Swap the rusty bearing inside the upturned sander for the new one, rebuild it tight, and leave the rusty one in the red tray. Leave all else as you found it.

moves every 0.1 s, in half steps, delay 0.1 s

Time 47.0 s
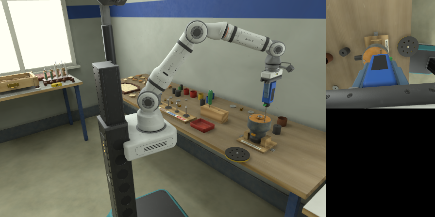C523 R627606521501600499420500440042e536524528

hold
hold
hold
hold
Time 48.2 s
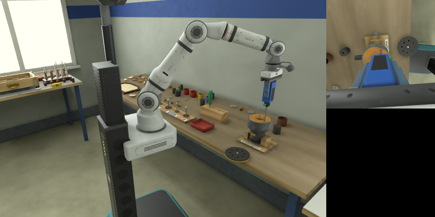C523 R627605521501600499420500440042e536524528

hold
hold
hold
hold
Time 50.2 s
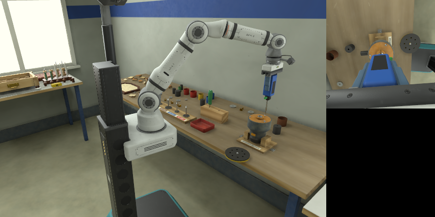C523 R632599532501600499420500440042e539526532

R523508560
R514522533
R505534513
R500534500
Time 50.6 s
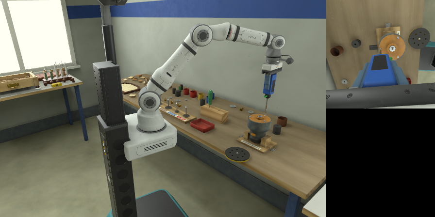C523 R635604540501600499420500440042e543529536

R499526498
R499514498
hold
hold
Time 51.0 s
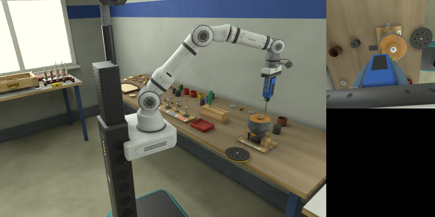C523 R635606540501600499420501440042e543529536

hold
R500514500
hold
hold
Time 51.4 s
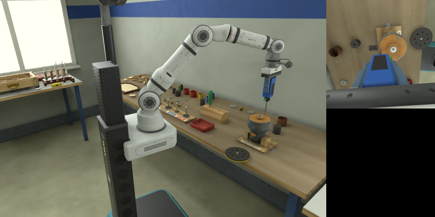C523 R635606540501600499420501440042e543529536

hold
R502516499
hold
R502516499
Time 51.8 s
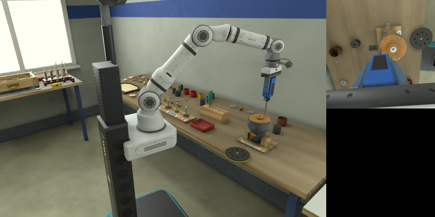C523 R635606540501600499420501440042e543529536

hold
hold
hold
R502516499
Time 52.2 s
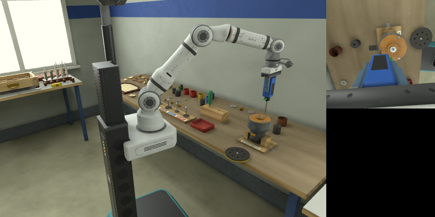C523 R635605540501600499420501440042e543529536

hold
hold
hold
hold
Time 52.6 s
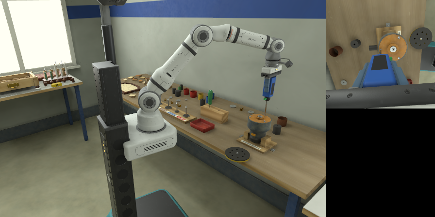C523 R635605540501600499420500440042e543529536

hold
hold
R502518499
hold
